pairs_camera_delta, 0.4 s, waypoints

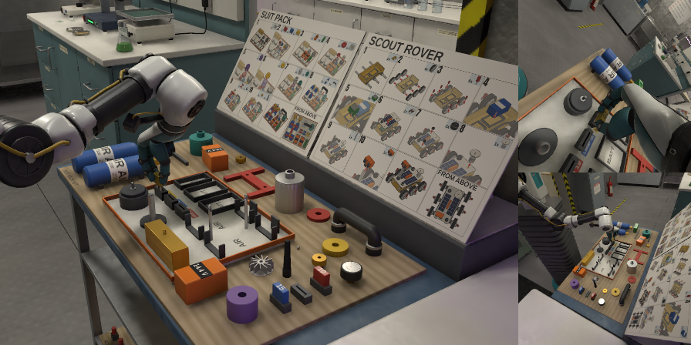R -209 9 1152, 5 89 45, -67 -31 68, 17, tips 15 31 124, 24 59 124, 6 68 125, -10 43 56, -22 42 51. Base. Camera 535, 0 -91 -42

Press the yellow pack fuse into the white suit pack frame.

position x=+0 y=-5 z=-2 rotation rx=-0.3 ry=-0.1 rz=+0.1 grip=-14 thumb thumb_x=-1 thumb_y=+24 thumb_z=-10 index index_x=+0 index_y=-1 index_z=+0 middle middle_x=+0 middle_y=-22 middle_z=-9 ring ring_x=+0 ring_y=+0 ring_z=+0 little little_x=+0 little_y=+0 little_z=+0 | base forward=+0 left=+1 turn_left=+0.0
